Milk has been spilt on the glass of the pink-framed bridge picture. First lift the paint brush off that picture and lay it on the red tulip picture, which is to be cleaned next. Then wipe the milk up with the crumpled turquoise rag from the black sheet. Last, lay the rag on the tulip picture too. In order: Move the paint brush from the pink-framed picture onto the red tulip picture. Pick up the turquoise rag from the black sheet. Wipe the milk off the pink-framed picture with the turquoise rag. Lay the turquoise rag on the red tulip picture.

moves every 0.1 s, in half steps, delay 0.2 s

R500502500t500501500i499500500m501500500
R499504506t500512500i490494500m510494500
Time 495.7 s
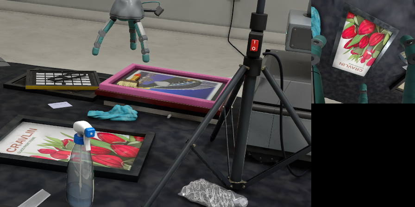C519 R484581603500600500476500403142t500418647i571541647m429541647e546475620

R500506515503500499500
R498512534505500498500t500510499i491495499m509495499
R499518552511498496500t500507499i491495499m509495499
R500524576515498496500t500506500i490495500m510495500
R499530598519496495500t500505500i496497500m504497500
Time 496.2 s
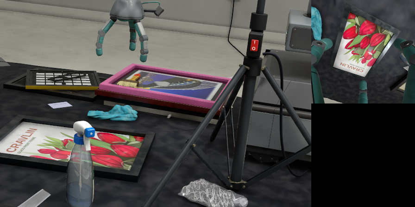C519 R484582605500600501476501403123t500430647i560535647m440535647e546475621

R499536617522496494500t500506500i495497500m505497500
R499540628523496492500t500507500
R500544637525496493500t500503501i489494500m511494500
R501544640525496493500t500501500i499499500m501499500
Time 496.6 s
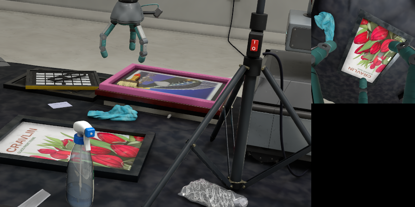C519 R484586619502599510478510403106t500438646i552530647m448530647e544478626

R501544640525496493500t500499500i498499500m502499500
R501544640525498493500t500502500i503502500m497502500
R501544640525498493500t500502500
R501544640525498493500
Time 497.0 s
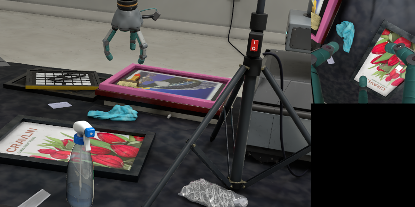C519 R484592641506597523481523405096t500441647i547527647m453527647e541483634

R498544641525496493500
R501546640525496493500
R501546640524496495500
R501546640524496495500
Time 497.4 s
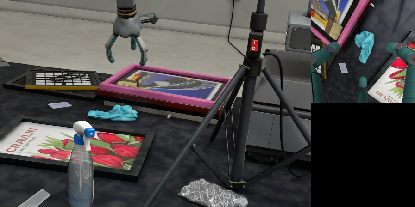C519 R485599663509593535483536408097t500443647i549528647m451528647e538490642

R501544640525498498500
R501544640525498498500
R500546637524498500500
R499548633524496500500
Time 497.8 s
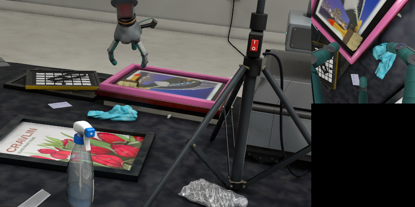C519 R485606688511587548486549414097t500443647i549528647m451528647e537503654

R500552620522498501500
R501554603520498500500
R501554579515498500500
R500552556511498500500
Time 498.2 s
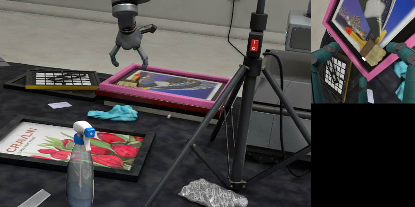C519 R485612707511581557488558420097t500443647i549528647m451528647e538512661

R498544536
R498536519504500502500
R499524508
R499514502
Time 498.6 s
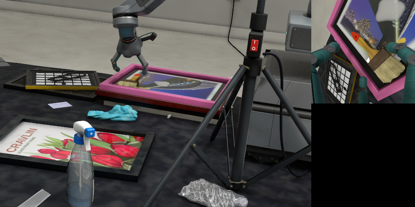C519 R486621718511577563488564424097t500443647i549528647m451528647e540527665

hold
hold
R498504499
hold
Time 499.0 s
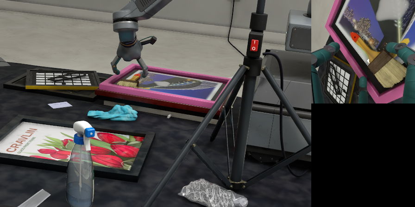C519 R486623719511577563488564424097t500443647i549528647m451528647e540528665

Ri501500500m499500500
R497508501
R497512501500498500500
R495516502t500499500
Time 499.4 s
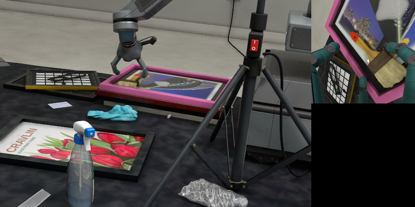C519 R486623719511577563488564424097t500443647i549528647m451528647e540528665

R495518502
R495520502
R497520501
R497518501
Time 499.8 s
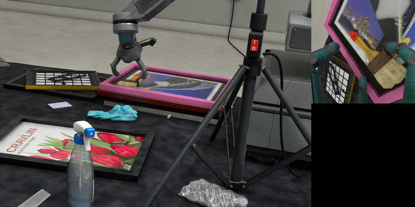C519 R485624719510577563488564424098t500443647i549528647m451528647e541531665

R497518501
R497520501
R497520501
R497520501
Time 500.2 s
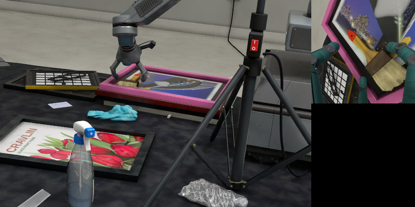C519 R485627719510577563488564424098t500442647i549528647m451528647e542536665

R497520501
R496518500
R497518501
R497518501
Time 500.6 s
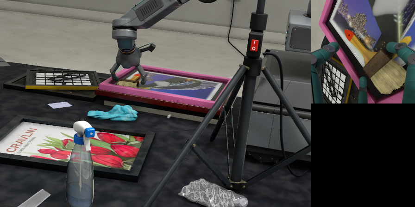C519 R485630719510577563488564424098t500442647i549528647m451528647e543541665

R497504501i500501500m499501500
R500502500
Ri500503500m499503500
hold
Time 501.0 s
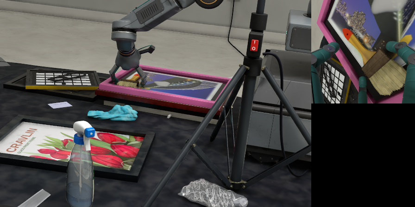C519 R485631719510577563488564424098t500442647i550526646m451527646e544543664

Ri500502500
Rm499502500
Rt500505500i495499500m504499500
R498506499t500512500i489494500m511495500
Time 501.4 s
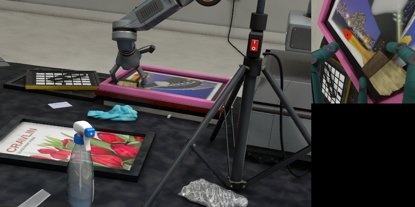C519 R485630719510577563488564424099t500442647i549528646m450528646e543541665

R496508498m511494500
R496508498t500508500i490493500m510494500
R497508497t500511500i491494500m510494500
R497508497t500501500i496498500m504498500
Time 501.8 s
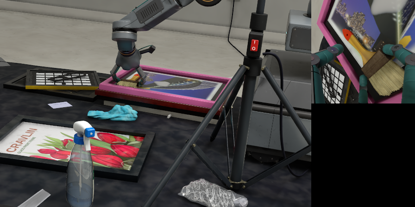C519 R485631719510577563488564424078t500453647i540523647m459524647e544542664

R497508497t500504499i491496498m509496498
R497506497t500506497i484493496m515493496
Rt500509498i483493496m517493496
Rt500506499m516494497
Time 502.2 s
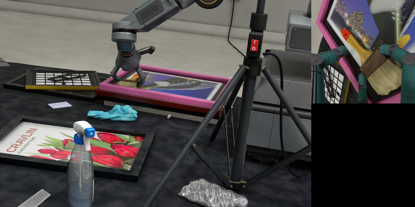C519 R485631718510577563488564424070t500459646i539519647m461520646e544544664

R497498501t500502500
R497488501
R497476501
R497464501
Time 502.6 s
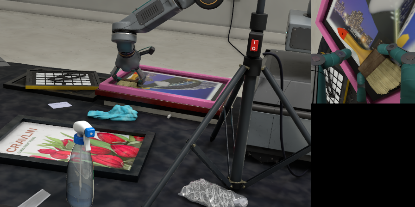C519 R485632718510577564488564424062t500466645i538516646m461516646e544543664

R497452501
R498448499
R498448499
R498464499
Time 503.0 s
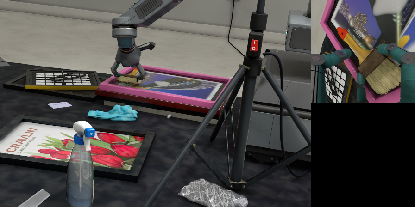C519 R485626718510577564488564424062t500466645i538516646m461516646e541534664

R500480500
R500494500
hold
hold
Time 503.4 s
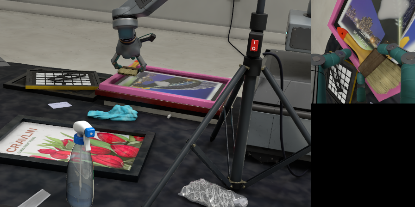C519 R485620718510577564488564424062t500466645i538516646m461516646e540525665

hold
hold
hold
R497506501
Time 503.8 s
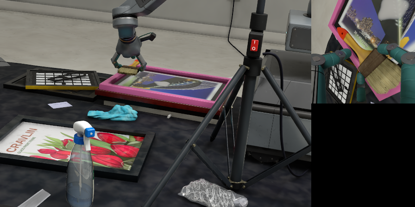C519 R485619718510577564488564424062t500466645i538516646m461516646e539524665

hold
hold
hold
hold
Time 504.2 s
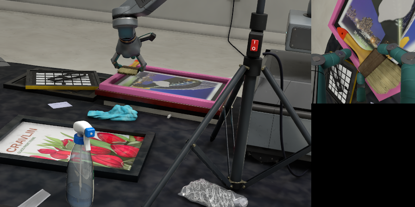C519 R485619718510577563488564424062t500466645i538516646m461516646e540525665

R497502492501496498500
R496502483502492496500
R495502465504486495500
R495502450507480494500
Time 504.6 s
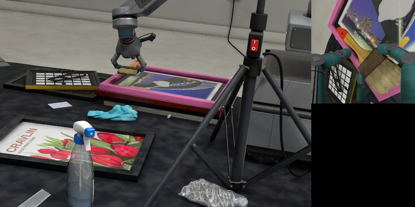C519 R485620718510577564489564424062t500466645i538516646m461516646e540525665

R495502430508472491500
R493500414509464489500
R493500401509458489500
R493500390509454489500
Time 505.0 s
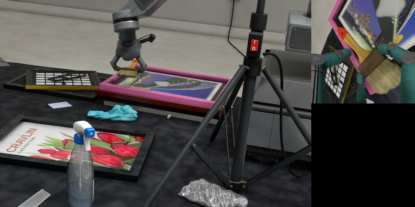C519 R484619710505574567500567426062t500466645i538516646m461516646e538520658

R491500385508452491500
R493500381506450492500
R493500381503450493500
R493504379502450494500
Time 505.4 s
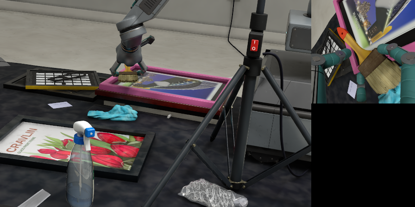C519 R482619693492570571522570432062t500466645i538516646m461516646e536514646

R492508377500450496500
R492514377499450497500
R491520374496450498500
R492528372494450498500
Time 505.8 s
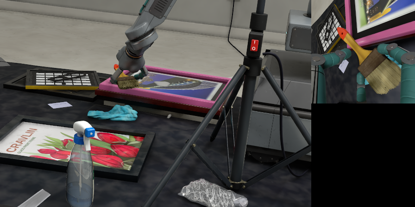C519 R480619674475570567541571442062t500466645i538516646m461516646e537509634

R491534370492450499500
R492538368490450498500
R491540365489450500500
R491542365487452499500
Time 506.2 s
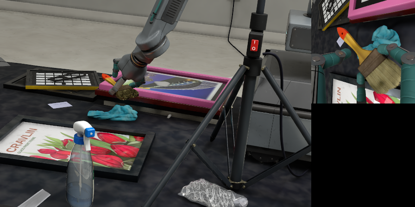C519 R478622656460571558554569452062t500466645i538516646m461516646e538508626

R491542365487454501500
R489542369485456500500
R491544380485460500500
R492548397487464501500
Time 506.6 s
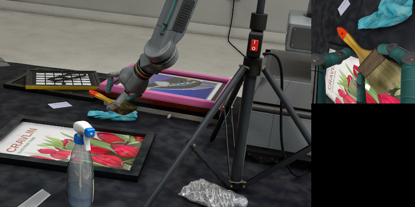C519 R476629632446574539566566466062t500466645i538516646m461516646e541512615

R494550419489472500500
R495550441493480501500
R496546463
R497542481497494501500
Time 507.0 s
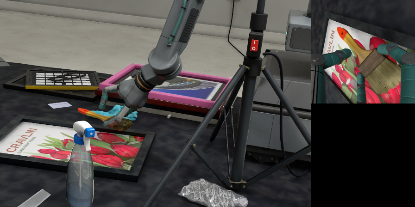C519 R475636617440576525572565474062t500466645i538516646m461516646e542517611

R499532493
R499524497
hold
hold
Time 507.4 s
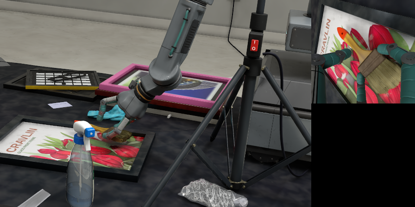C519 R475642612439576521573564476062t500466645i538516646m461516646e543523610

hold
hold
hold
hold
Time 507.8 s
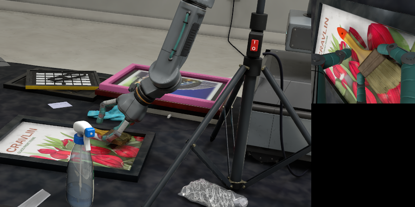C519 R474644612439576521573565476062t500466645i538516646m461516646e544525610

hold
hold
hold
R500504500
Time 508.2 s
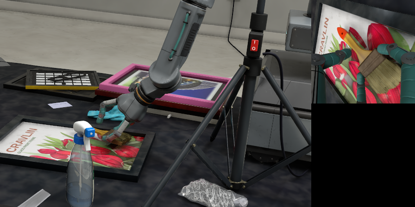C519 R474644612439576521572565476062t500466645i538516646m461516646e543525610

R500508500
R500514500
R500516500
R500516500
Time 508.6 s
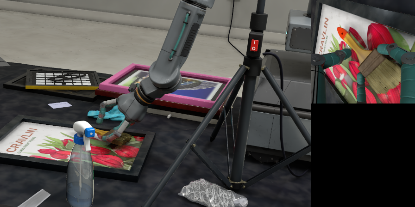C519 R475644612439576521572565476062t500466645i538516646m461516646e544525610

R498516499
R498518499
R500518500
R500518500
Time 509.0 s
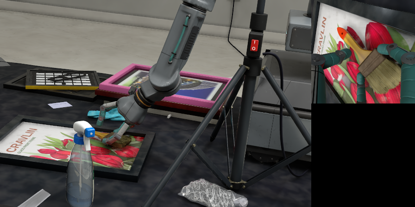C519 R475646612439576521572565476062t500466645i538516646m461516646e544528610

R498516499498500499500
R500502500500500500500
hold
R499498502500500500500
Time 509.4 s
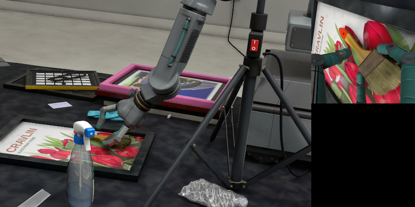C519 R474648612439576520572565476061t500466645i539514646m462515646e544530611

hold
hold
hold
R498500499i484498497m515498497
